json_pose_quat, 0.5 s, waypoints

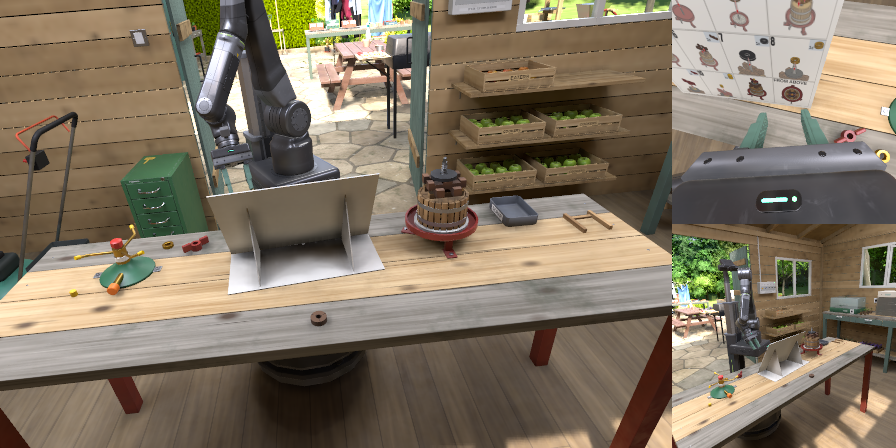R 226 -247 187, 56 -7 -83, -16 -99 -2, 48. Base. Camera 1309 -538 663, -76 42 -50, 52 85 -7
{"arm": {"position": [0.226, -0.247, 0.187], "rotation": [0.014, 0.953, -0.077, 0.293], "gripper": 0.048}, "base": [0.000, 0.000, 0.000]}

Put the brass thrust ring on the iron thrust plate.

{"arm": {"position": [0.116, -0.405, 0.118], "rotation": [0.074, 0.922, -0.264, 0.275]}}
